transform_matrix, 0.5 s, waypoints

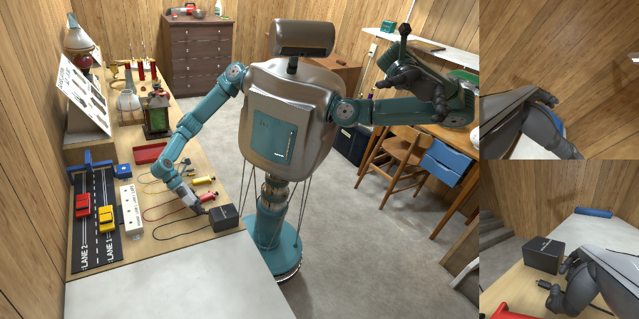R 450 -90 38, -49 30 -82, 51 86 1, 13, tips 17 27 107, 18 67 108, 6 43 74. L 410 422 658, 99 -14 -7, -13 -98 14, 96, tips 15 12 123, 21 -106 124, 4 -106 125. Base. Camera 1036 458 871, -67 -45 -59, -60 80 7
right matrix: -0.704 0.514 -0.491 0.450 0.417 0.858 0.299 -0.090 0.575 0.006 -0.818 0.038; gripper: 0.013; thumb: 0.017 0.027 0.107; index: 0.018 0.067 0.108; middle: 0.006 0.043 0.074
left matrix: 0.088 -0.131 0.988 0.410 0.126 -0.982 -0.141 0.422 0.988 0.137 -0.069 0.658; gripper: 0.096; thumb: 0.015 0.012 0.123; index: 0.021 -0.106 0.124; middle: 0.004 -0.106 0.125
base: 0.000 0.000 0.000

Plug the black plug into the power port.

right matrix: -0.704 0.514 -0.490 0.441 0.418 0.858 0.299 -0.076 0.574 0.005 -0.819 0.007; gripper: 0.012; thumb: 0.018 0.027 0.106; middle: 0.006 0.044 0.074
left matrix: 0.087 -0.131 0.988 0.410 0.126 -0.982 -0.141 0.422 0.988 0.137 -0.069 0.657
